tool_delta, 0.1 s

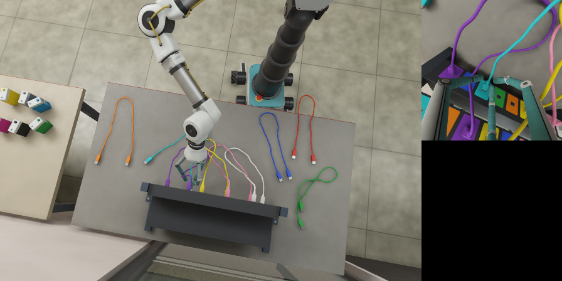R -74 1139 65, -10 81 -58, 99 0 -17, 22, tips 0 -30 199, 10 5 199, -9 6 199. Base. Camera 1218, 0 98 20, 100 0 0

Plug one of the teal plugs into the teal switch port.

R500500500500500500481t500508502i490495497m509494497 B500500500
